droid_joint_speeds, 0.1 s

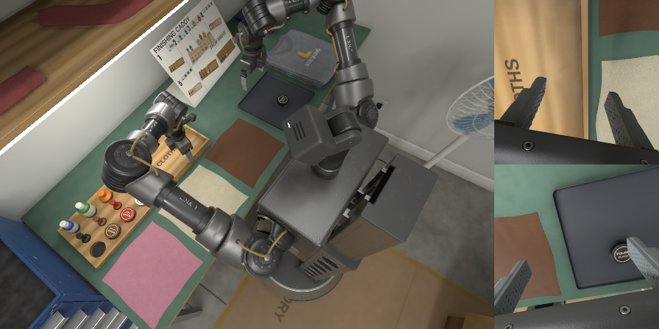R joints -47 145 63 108 -78 32 153, 502 -262 191, 0 0 -100, 10 -100 0, 110. L joints 117 11 -115 94 -69 24 -111, 548 122 85, 0 0 -100, -97 23 1, 68. Torso joints 588. Base. Camera 20 350 958, 31 -34 -89, -79 -61 -4

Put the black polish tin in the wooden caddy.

[0.00, 0.00, 0.00, 0.00, 0.00, 0.00, 0.00, 0.00, -0.02, -0.50, 0.03, -0.42, -0.01, 0.22, -0.29, 0.38, 0.000, 0.000, 0.000, 0.00]
